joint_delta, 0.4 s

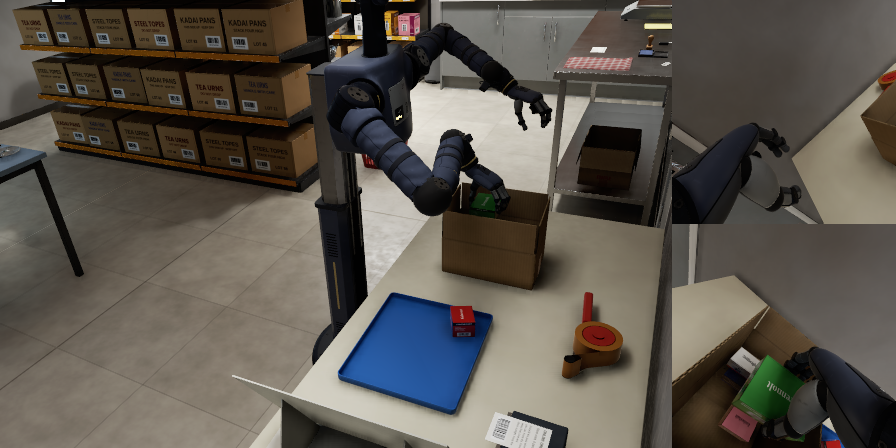R joints 60 25 -91 127 22 -100 95, 398 -24 975, 0 -1 -100, 100 2 0, 69, tips 15 0 125, 21 84 126, 4 84 125, -12 83 122, -27 82 109. L joints 31 95 -45 136 36 -34 59, 461 302 1112, 33 -9 -94, -91 24 -34, 50, tips 15 -14 125, 24 -79 125, 6 -79 125, -10 -40 66, -21 -39 60. Torso joints 809. Base. Camera 723 -1507 1786, -43 76 -49, 89 45 -9

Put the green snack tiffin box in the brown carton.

R439516427430401597519485t498527499i499485499m500492499r501497500l500498500 L500499499500497499502501t500500500i500500500l500500500 B500500500
